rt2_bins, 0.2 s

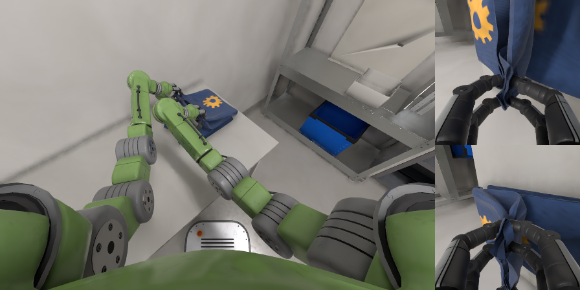R 621 87 146, 56 -36 -75, -50 57 -65, 0, tips 18 -10 145, 18 6 142, -18 7 143, -18 -11 145. L 779 223 143, 55 -37 -75, -50 57 -65, 3, tips 18 8 144, 18 -11 146, -18 -10 145, -18 8 143. Base. Head 0 58. Camera 104 2 722, 53 0 -85, 0 -100 0

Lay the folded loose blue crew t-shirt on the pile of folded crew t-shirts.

0 125 131 125 131 130 126 255 128 128 128 128 128 128 128 128 128 128 128 128 126 131 126 131 130 126 255 128 128 128 128 128 128 128 128 128 128 128 128 128 128 128 128 128
